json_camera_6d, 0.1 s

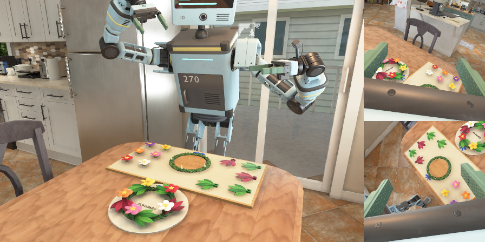R -121 -403 1093, 50 83 -23, -80 34 -49, 110. L 281 -189 924, -99 10 -7, -10 -28 95, 110. Base. Camera 1264, -1 -96 -29
{"right": {"position": [-0.121, -0.403, 1.093], "rotation": [0.330, -0.435, -0.838, -0.799, 0.344, -0.493], "gripper": 0.110}, "left": {"position": [0.281, -0.189, 0.924], "rotation": [-0.076, -0.954, -0.289, -0.100, -0.281, 0.954], "gripper": 0.110}, "base": [0.000, 0.000, 0.000]}

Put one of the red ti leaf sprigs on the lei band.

{"right": {"position": [-0.121, -0.403, 1.094], "rotation": [0.330, -0.435, -0.838, -0.799, 0.344, -0.493], "gripper": 0.110}, "left": {"position": [0.280, -0.189, 0.924], "rotation": [-0.076, -0.954, -0.289, -0.100, -0.281, 0.955], "gripper": 0.110}, "base": [-0.002, 0.015, -0.015]}
